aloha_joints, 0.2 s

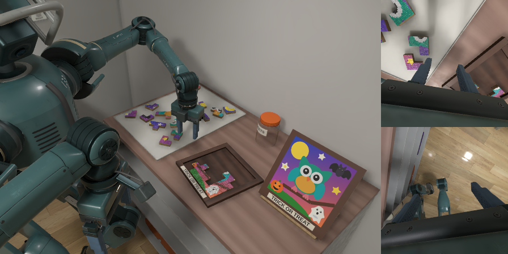R joints 116 58 -94 122 -69 98 -115, 354 -219 251, 0 0 -100, 0 -100 0, 110. L joints 104 69 -119 117 -92 73 117, 387 313 62, 1 -1 -100, 94 -34 1, 55. Torso joints 297. Base. Camera 566 -532 756, -15 78 -61, 98 20 1
[1.821, 1.207, -2.076, 2.045, -1.613, 1.278, 2.050, 0.50, 2.025, 1.012, -1.640, 2.135, -1.196, 1.706, -2.000, 1.00, 0.297, 0.000, 0.000, 0.000]

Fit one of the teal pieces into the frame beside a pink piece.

[1.834, 1.369, -2.088, 2.139, -1.671, 1.320, 2.103, 0.50, 2.025, 1.012, -1.640, 2.135, -1.196, 1.706, -2.000, 1.00, 0.297, 0.000, 0.000, 0.000]
